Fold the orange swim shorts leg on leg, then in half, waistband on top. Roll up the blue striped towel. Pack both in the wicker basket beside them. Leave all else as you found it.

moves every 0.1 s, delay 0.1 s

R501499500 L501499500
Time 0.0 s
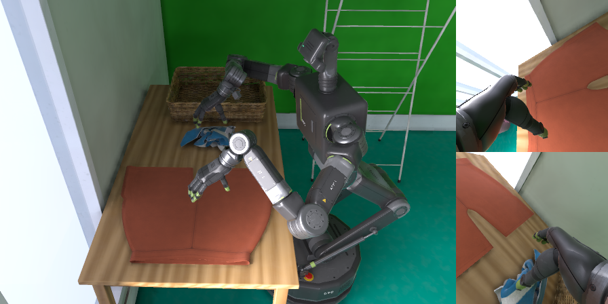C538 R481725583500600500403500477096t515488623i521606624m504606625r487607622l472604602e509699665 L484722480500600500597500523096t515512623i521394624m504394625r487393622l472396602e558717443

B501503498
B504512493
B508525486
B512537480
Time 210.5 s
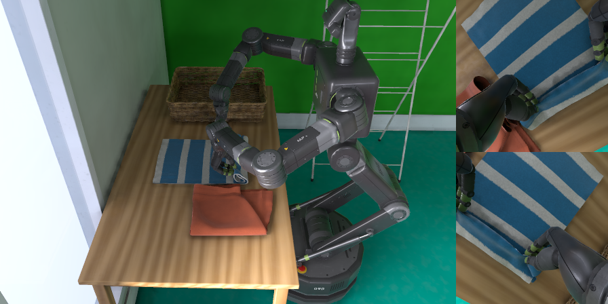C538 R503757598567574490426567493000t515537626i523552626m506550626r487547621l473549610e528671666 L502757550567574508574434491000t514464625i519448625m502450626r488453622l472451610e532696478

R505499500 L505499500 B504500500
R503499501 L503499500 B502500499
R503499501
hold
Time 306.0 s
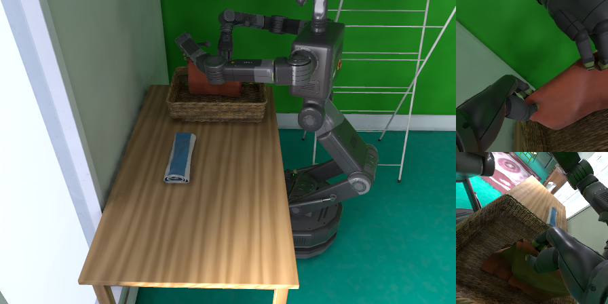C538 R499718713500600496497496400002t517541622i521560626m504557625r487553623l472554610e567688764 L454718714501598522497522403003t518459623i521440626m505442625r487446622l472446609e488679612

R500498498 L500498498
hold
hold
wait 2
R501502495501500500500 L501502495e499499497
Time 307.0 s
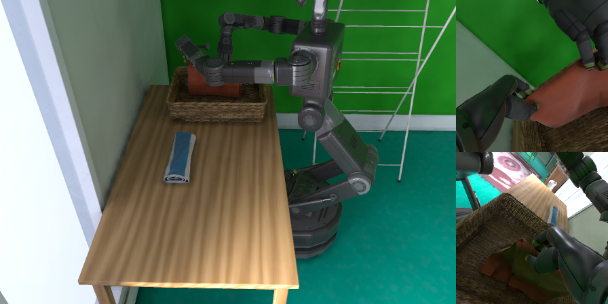C538 R499721709500600499496499400002t517541622i521560626m504557625r487553623l472554610e566688763 L454721710501598522497522403003t518459623i521440626m505442625r487446622l472446609e487679609

R501513482503500500500 L501513482499500500500
R501515480503500500500 L500515481498500500500
R501516479503500500500 L500516480
R500518479504500500500 L500518479498500500500
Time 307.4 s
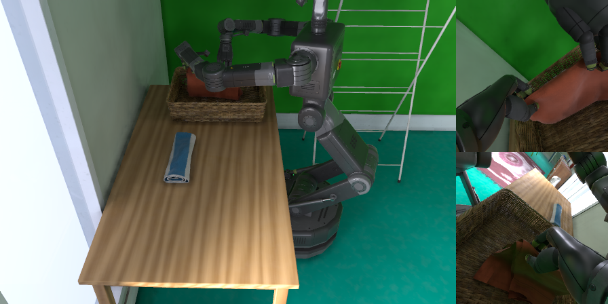C538 R499727702500600503497503400002t517541622i521560626m504557625r487553623l472554610e563691761 L453727703501598520497520402003t518459623i521440626m505442625r487446622l472446609e486682603

R500519478504500500500t502526487 L500519479498500501500
R501520478504500500500 L501520480498500501500e500504487
R501520478504500501500 L501521480497500500500e502507487
R501521479505500501500 L500520480e502509488
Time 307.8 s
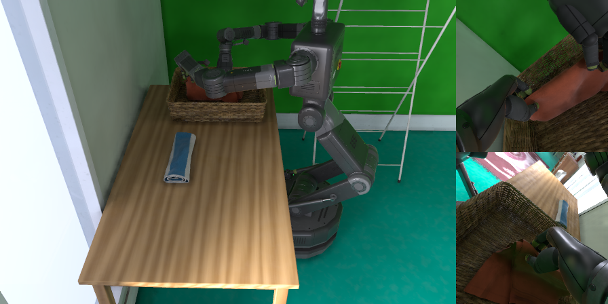C538 R499736693501600509497509400002t517541622i521560626m504557625r487553623l472554610e560694756 L453736694500599517497517402003t518459623i521440626m505442625r487446622l472446609e487685596

R500521480505500500500 L501521481498500500500e502509489
R500520482505500500500 L500521482498500500500m500509496
R501520484504500500500 L500520484498500500500
R501520485504500501500 L501520486498500500500
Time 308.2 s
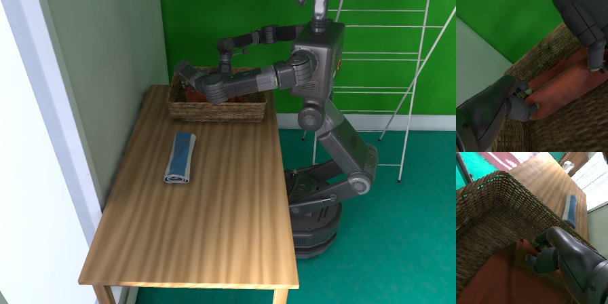C538 R498745685501599516497516401002t517541622i521560626m504557625r487553623l472554610e555696751 L453745687500599514497514401003t518459623i521440626m504442625r487446622l472446609e488689590

R501519487504500501500 L501517488498500500500
R501517488504500500500 L501517489
R501516490504500500500 L500515490499500500500
R501513491 L501513492499500500500
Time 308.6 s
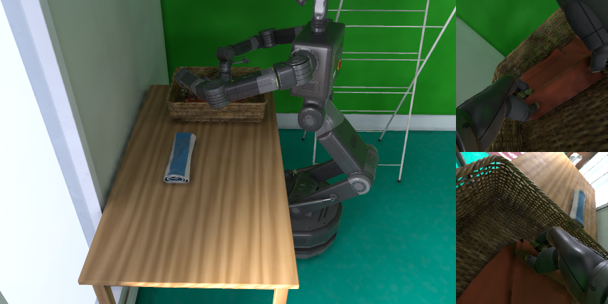C538 R498752680501598521497521402002t517541622i521560626m504557625r487553623l472554610e552700746 L453752682500599512497512401003t518459623i521440626m504442625r487446622l472446609e489693588

R501511494502500500500 L501510494
R501506497 L501506497
R501501499501500501500i499479492l501499500
hold
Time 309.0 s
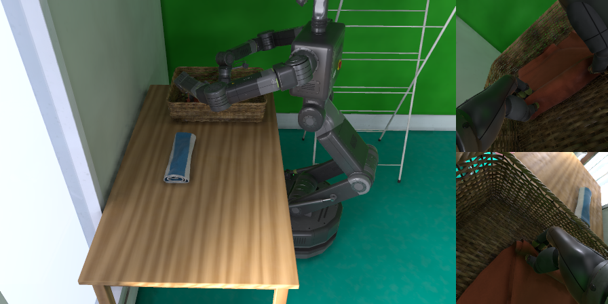C538 R498757677501597524497524403002t517541622i521559626m504557625r487553623l472554610e551701743 L452757679501599511497511401003t518459623i521440626m504442625r487446622l472446609e490695586

hold
hold
Rt500528486m501491496
R501500500501501500500 L501499500499500501500
R501501498502501500500 L501500498497500501500
